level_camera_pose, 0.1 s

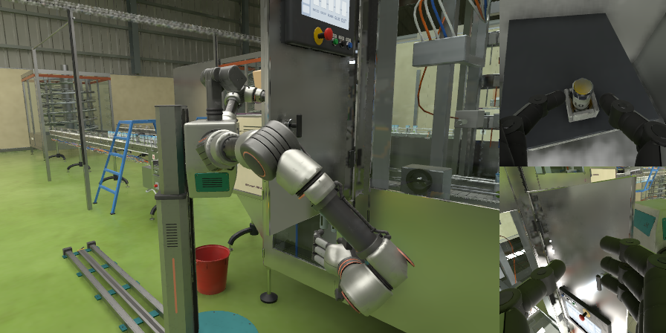R 210 349 828, -4 -1 100, -100 -5 -4, 36, tips 0 -27 145, 23 26 147, 0 26 147, -23 27 147. L 385 161 1837, 74 56 38, 45 0 -89, 35, tips 0 27 145, 23 -99 132, 0 -26 146, -23 -99 132. Base. Camera 1248, 0 17 99, 100 2 0
R553587457496499600400495496036t500500500i500500500m500500500r500500500 L596540709574556538545500411035t500500500i500500500m500500500r500500500 B500500500

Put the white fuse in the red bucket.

Ri500499500m500499500 L598542710574556538545500411036t500501500i500498498m500499500r500498498
